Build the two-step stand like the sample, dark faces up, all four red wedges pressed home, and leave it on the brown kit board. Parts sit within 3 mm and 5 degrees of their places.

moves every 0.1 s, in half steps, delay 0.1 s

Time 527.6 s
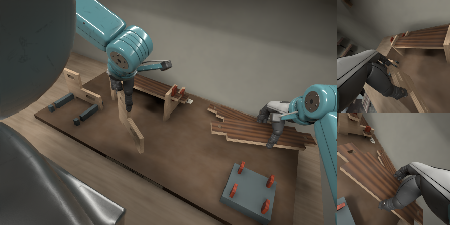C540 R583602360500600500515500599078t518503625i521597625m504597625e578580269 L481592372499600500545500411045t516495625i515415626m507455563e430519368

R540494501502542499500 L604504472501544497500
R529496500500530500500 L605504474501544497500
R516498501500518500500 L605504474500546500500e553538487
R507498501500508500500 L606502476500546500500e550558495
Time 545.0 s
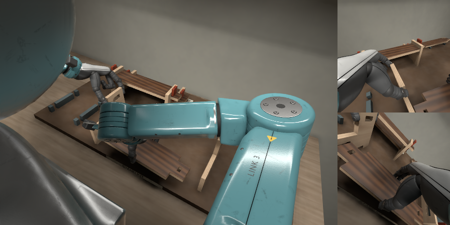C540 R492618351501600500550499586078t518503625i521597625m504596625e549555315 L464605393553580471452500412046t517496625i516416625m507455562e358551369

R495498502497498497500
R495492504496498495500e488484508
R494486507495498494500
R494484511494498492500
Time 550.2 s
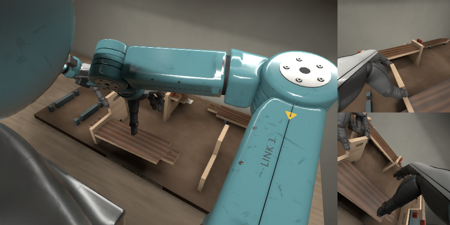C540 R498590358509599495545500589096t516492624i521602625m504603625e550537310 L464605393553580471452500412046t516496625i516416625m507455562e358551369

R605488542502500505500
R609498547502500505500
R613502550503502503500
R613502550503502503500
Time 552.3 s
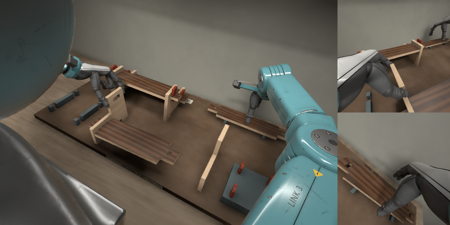C540 R584613396500600500547500588096t516492624i521602625m504603625e563561303 L464605393553580471452500412046t516496625i516416625m507455562e358551369

R499506503t500505500i500495500m500495500
R499512503
R499524503
R499534503t500510501i500494501m500497500
R499538503t499500500i500501500m500499500
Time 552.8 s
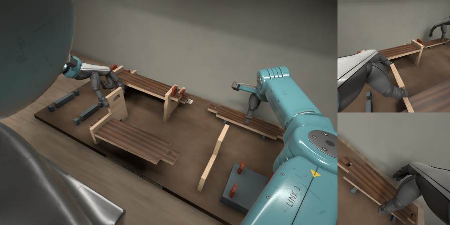C540 R584617396500600500547500588086t516497624i521597625m504598625e562563303 L464605393553580471452500412046t516496625i516416625m507455562e358551369

R499538503i500501500
R501532502
R499522503i500501500
R498512501t500499500
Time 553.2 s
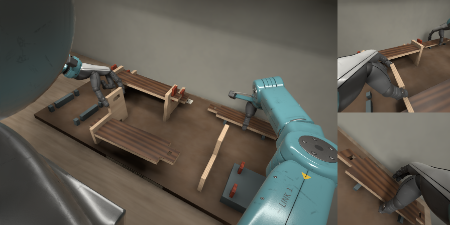C540 R584624397500600500547500588085t515497624i521597626m504597625e561567304 L464605393553580471452500412046t516496625i516416625m507455562e358551369

hold
hold
Rt501501500m500499500
Rt503517500i500488501m500483500 Lt496470497
Rt504524500i500479501m500481500
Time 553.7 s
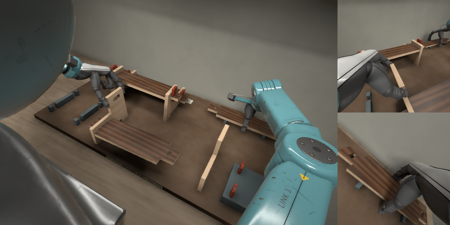C540 R583625396500600500547500588084t515498625i521597626m504596625e561567304 L464605393553580471452500412046t516496625i516416625m507455562e358551369

Ri500481501m500482500
Rt502515499i500485498m500483499
R501502502t502524497i499481498m499482498
R501502502498502501500t502528496i499478496
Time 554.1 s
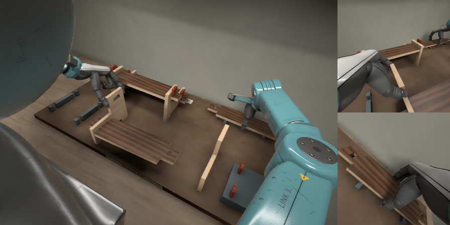C540 R583625396500600500547500588058t519508625i521581626m504581627e561567304 L464605393553580471453500412046t516496625i516416625m507455562e358551369

Rt501530496i499478496m500487497
Ri500478496
Rt499530496m501488498
hold
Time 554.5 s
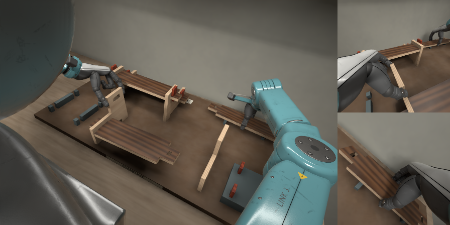C540 R583625396500600499548501588058t520507625i521580626m503579626e561567304 L464605393553580471453500412046t516496625i516416625m507455562e358551369

hold
hold
hold
R501502502
R502504504
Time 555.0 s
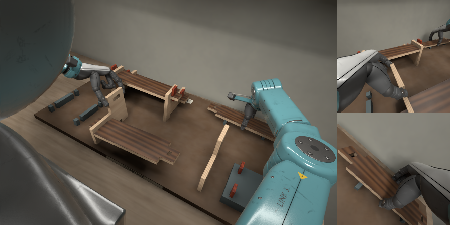C540 R583625396500600499548500588058t520506625i521579626m504579627e561567304 L464605393553580471453500412046t516496625i516416625m507455562e358551369

hold
hold
hold
R500496500
R498488501
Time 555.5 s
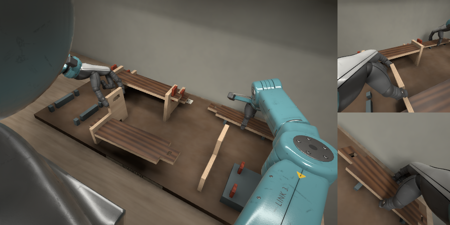C540 R583625397500600499548501588058t520506625i521579626m504579627e560567305 L464605393553580471453500412046t516496625i516416625m507455562e358551369

R497472499
R492458497500498500500e516472486
R481440491e523462478
R470424483501496502500e531456471
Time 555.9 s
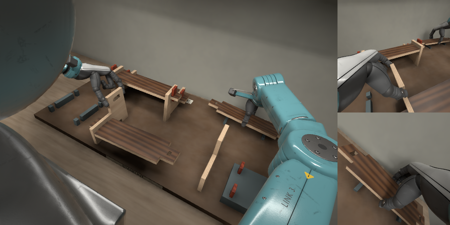C540 R582618396500600499547500588058t520506625i521579626m504579627e564562302 L465605393553580471453500412046t516496625i516416625m507455562e358551369

R460412474501494502500
R451408470500494500500
R439414468500496500500
R430424468500496500500
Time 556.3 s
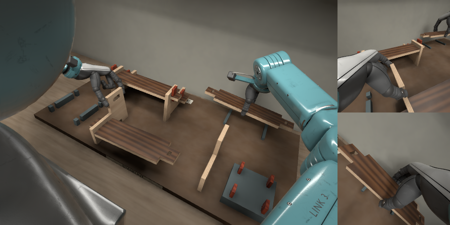C540 R573599390500600501544499590058t520506625i521579626m504579627e570552294 L465605393553580471453500412046t516496625i516416625m507455562e358551369

R419442467
R407458465501500502500e504470489
R396474466501502502500e497474499
R390488467499504503500e491482509
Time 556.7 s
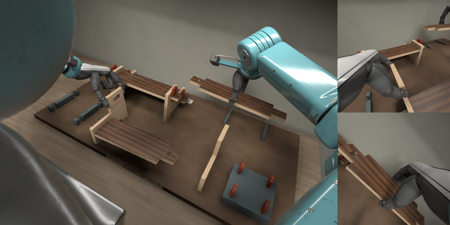C540 R554588382500600502544498590058t520506625i521579626m504579627e571546292 L465605393553580471453500412046t516496625i516416625m507455562e358552369

R388492466499504503500e481482522
R388492466501504502500e477480526
R388494466
R391494468498504501500
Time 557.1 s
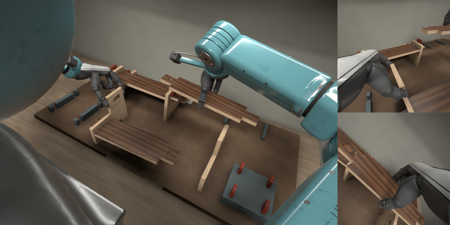C540 R530586374500600503546498589058t520506625i521579626m504579627e567542297 L464605393553580471453500412046t516496625i516416625m507455562e358551369

R402504472498504501500
R418516478501502502500
R440532488
R456546496498502501500e475512527
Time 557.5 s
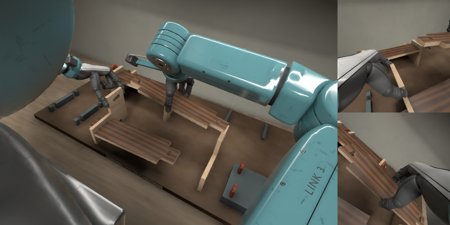C540 R510587368499600503548498588058t520506625i521579626m504579627e559542305 L464605393553580471453500412046t516496625i516416625m507455562e358551369

R471556504
R480558509
R484550509
R485538511
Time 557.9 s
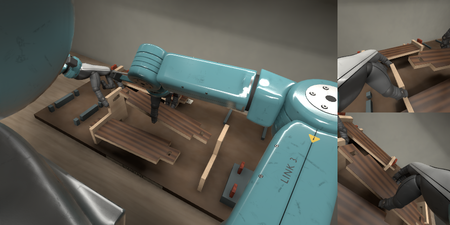C540 R504599369499600502549499587058t520506625i521579626m504579627e555547309 L464605393553580471453499412046t516496625i516416625m507455562e358551369

R487524510
R488514508
R490506507
R494504505
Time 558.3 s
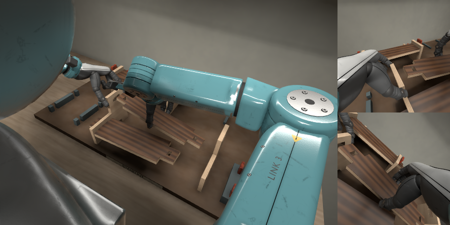C540 R501604371499600502549499587058t520506625i521579626m504579627e553550311 L464605393553580471453500412046t516496625i516416625m507455562e358551369

hold
hold
hold
R499500503499500498500
R498500505498500495500
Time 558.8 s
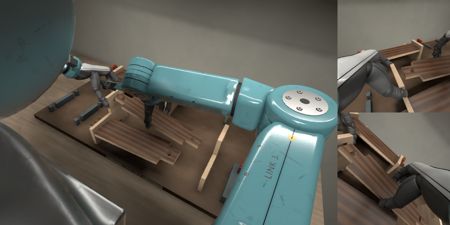C540 R501604371499600502549498587058t520506625i521579626m504579627e552550312 L464605393553580471453500412046t516496625i516416625m507455562e358551369

R497500508495500494500
R497500508495500494500
hold
hold
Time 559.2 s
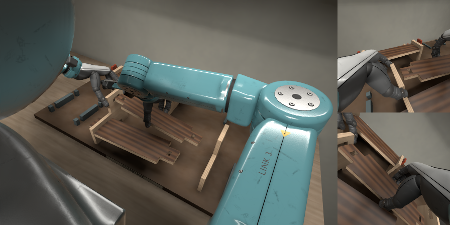C540 R500604372504600499549499587058t520506625i521579626m504579627e550549314 L464605393553580471453500412046t516496625i516416625m507455562e358551369

hold
R499500503
R495500504
R493502503
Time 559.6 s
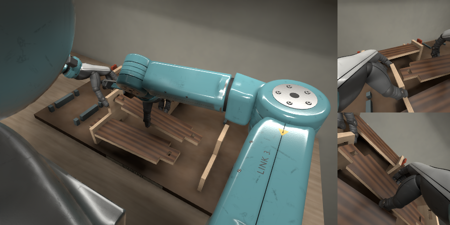C540 R500604372504600499549499587058t520506625i521579626m504579627e549549314 L464605393553580471453500412046t516496625i516416625m507455562e358551369

R493504503
R495504502
R496504500
hold
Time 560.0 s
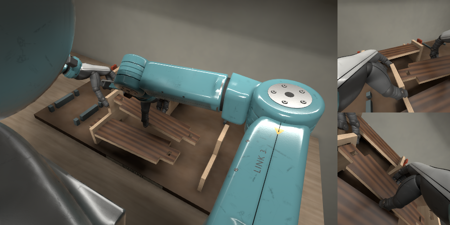C540 R499605372504600499549499587058t520506625i521579626m504579627e548549315 L464605393553580471453500412046t516496625i516416625m507455562e358551369

R496502500499500498500
R495498502498500496500
R494494505497500497500
R495490509495498494500
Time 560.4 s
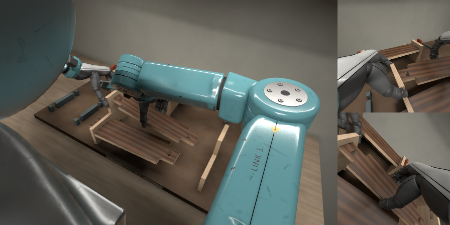C540 R498604372505600498549499587058t520506625i521579626m504579627e547549316 L464605393553580471453500412046t516496625i516416625m507455562e358551369

R496488511494496492500
R494486511494494492500
R494486511494496492500
R496488511494496492500
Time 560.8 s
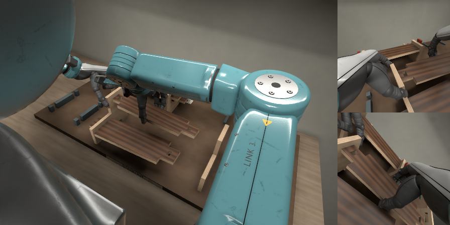C540 R497602374512599494547500588058t520506625i521579626m504579627e542546317 L464605393553580471453500412046t516496625i516416625m507455562e358551369

R499492507
R500496504498498496500
Re497488499
R501500502500500500500
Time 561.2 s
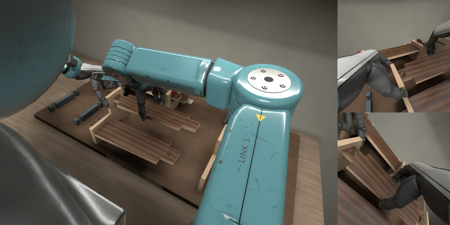C540 R497600375515599492545500589058t520506625i521579626m504579627e540545318 L464605393553580471453500412046t516496625i516416625m507455562e358551369

hold
hold
R498498505499498498500
R495498509
R492496510498496496500
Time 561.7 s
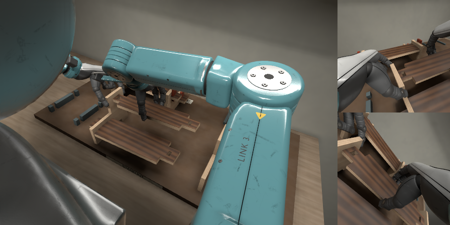C540 R496600376515598492545500590058t520506625i521579626m504579627e540544318 L465605393553580471453500412046t516496625i516416625m507455562e358551369

R490496511497496497500
R484498514
R480502514499498498500e481518511
R480504514e481522511
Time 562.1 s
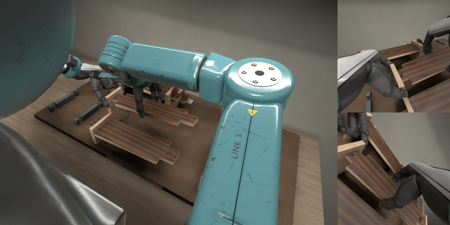C540 R494599378517598491543501590058t520506625i521579626m504579627e536545320 L464605393553580471453500412046t516496625i516416625m507455562e358551369

R483504512e483520510
R488504508501500502500e491508504
R495506504e498506501
R499506503502500504500e505504498
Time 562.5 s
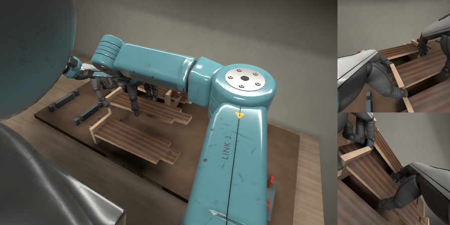C540 R491600380517598491543501590058t520506625i521579626m504579627e533548321 L464605393553580471453499412046t516496625i516416625m507455562e358551369

R500508500502500505500
R501506502502500505500
R501506502502500505500
hold
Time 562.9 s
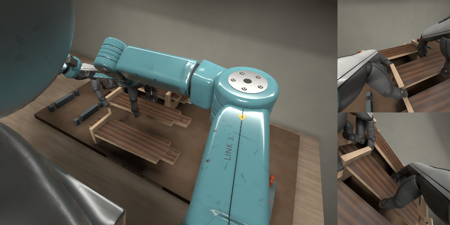C540 R491602380514599493543501590058t519506625i521579626m504579627e535549321 L464605393553580471453500412046t516496624i516416625m507455562e358551369

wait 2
Rt500523498i500484497m500491498
Rt500508500i500495500m500497500
Rt500499500i500501500m500501500
Rt500499500i500501500
Rt500499500i500502500m500502500
Rt500498500i500502500m500502500
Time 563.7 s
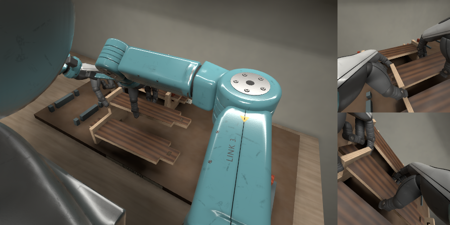C540 R490602380513599493543500590063t519504625i521582626m503581627e536549321 L465605393553580471453500412046t516496625i516416625m507455562e358551369

Rt500495500i500507499m500507499
Rt498489500i500514499m500515498
Rt497489499i500514499m501515498
Rt497495499
R501498502t498496499i500506500m500506500
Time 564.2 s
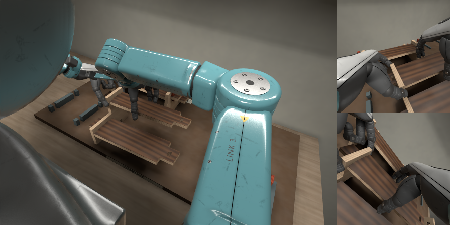C540 R490602380513599494543500590088t517493625i521596625m504596625e536549321 L465605393553580471453500412046t516496625i516416625m507455562e358551369

R501490502t499496499i500505500m500506500
R503478501t500498500m500504500
R508468498501500502500t500501501
R521464493503500507500
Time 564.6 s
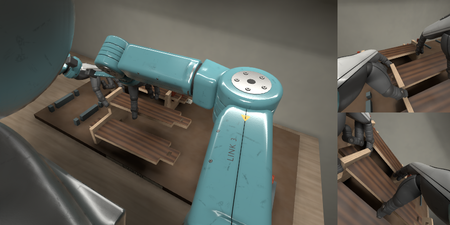C540 R491599380513599494543500590096t515490624i522602625m504602625e537547320 L465605393553580471453500412046t516496625i516416625m507455562e358551369

R541464484507502515500
R566468472512502521500
R588478462516502530500e620512421
R603486455517502536500e628524395
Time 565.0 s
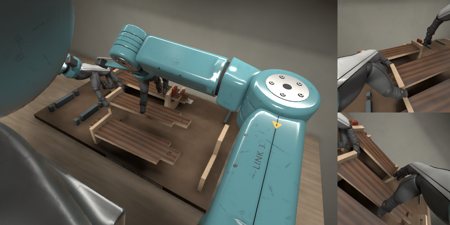C540 R501591375500600501543499590096t515491624i522602625m504602625e556547309 L464605393553580471453500412046t516496625i516416625m507455562e358551369

R610490452517502538500 Lt498470497
R614490450517502538500
R615492449517504538500
R614492450517504538500e560532343
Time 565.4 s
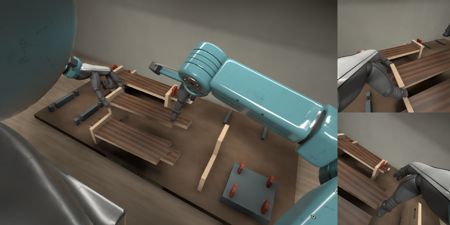C540 R524588365472595515545499589096t515491624i521602625m504602625e579556279 L465605393553580471453500412046t516496625i516416625m507455562e358551369

R612496451517502538500e540522341
R605506454521502541500
R593520458522502543500
R576534465522502543500
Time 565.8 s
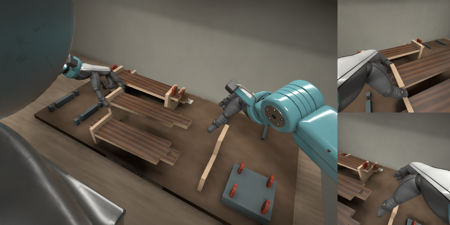C540 R546588354446579528546500589096t515491624i521602625m504602625e584561247 L465605393553580471452500412046t516496625i516416625m507455562e358551369

R555548477522502543500
R537560485522500543500
R524564491523500540500
R514564496520502535500
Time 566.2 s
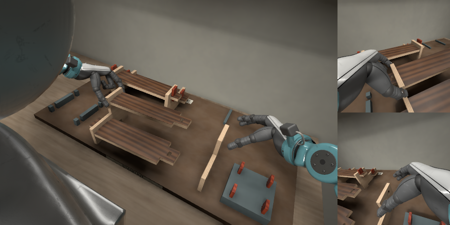C540 R556598349425553539546500589096t515491624i521602625m504602625e582568237 L465605393553580471452500412046t516496625i516416625m507455562e358551369

R501552502514502526500
R494536505508500518500e487552501
R493516503504500509500e492532502
R496506502
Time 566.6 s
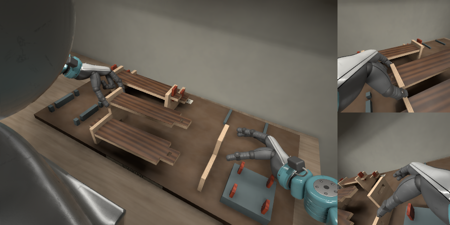C540 R556607350417535544547500588096t515491624i521602625m504602625e579578237 L465605393553580471452500412046t516496625i516416625m507455562e358551369

hold
hold
R494502505
R488504508
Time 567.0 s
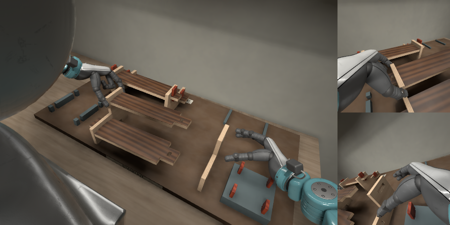C540 R556607350417534545548500588096t515491624i521602625m504602625e579579237 L465605393553580471452500412046t516496625i516416625m507455562e358551369

R481506511
R475510513
R474512516
R476510515
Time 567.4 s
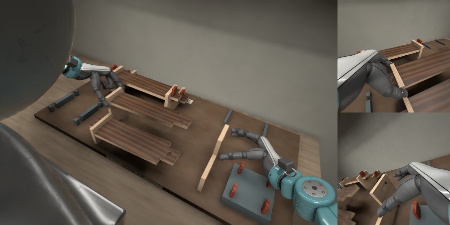C540 R551608352417534545548500588096t515491624i521602625m504602625e579580239 L465605393553580471452500412046t516496625i516416625m507455562e358551369

R481508511
R488506508
hold
R499500503499498498500
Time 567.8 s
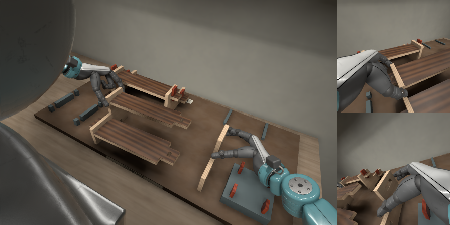C540 R548610354417534545548500588096t515491624i521602625m504602625e579581241 L465605393553580471452500412046t516496625i516416625m507455562e358551369

hold
R500502500500500500500
hold
hold
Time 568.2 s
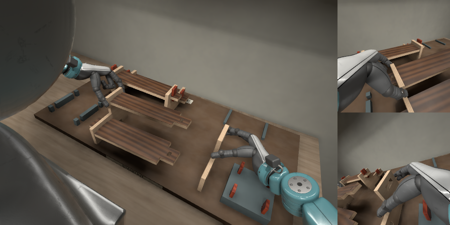C540 R548610354417535544547500588096t515491624i521602625m504602625e579581241 L465605393553580471452500412046t516496625i516416625m507455562e358551369

Rt500503501i500497500m500497500
Rt500505501i500495500m500495500
R501500502i500495500m500495500
Ri500496500m500495500
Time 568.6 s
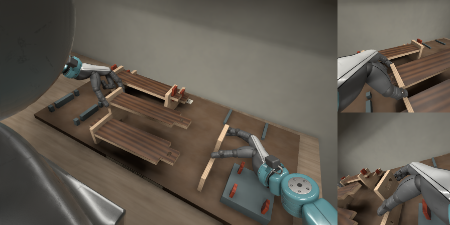C540 R548610354417535544547500588087t515495625i521597625m504598625e579581241 L465605393553580471452500412046t516496625i516416625m507455562e358551369

Ri500495500m500495500
Rm500495500
Rt500494499i500496500m500495500
Ri500495500m500495500
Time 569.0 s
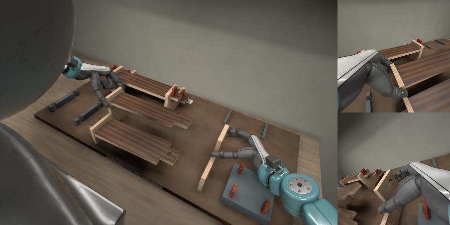C540 R548610354417535544547500588081t515496625i521592625m504592625e579581241 L465605393553580471452500412046t516496625i516416625m507455562e358551369

Rm500495500
Ri500495500m500495500
Ri500495500m500495500
Ri500495500m500495500
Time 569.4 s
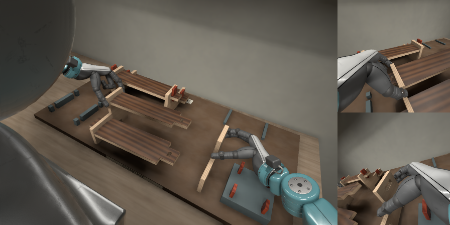C540 R548610354417535544547500588080t515491624i521586625m504586625e579581241 L465605393553580471452500412046t516496625i516416625m507455562e358551369

Ri500495500m500495500
Ri500495500m500495500
Ri500495500m500495500
Ri500495500m500495500
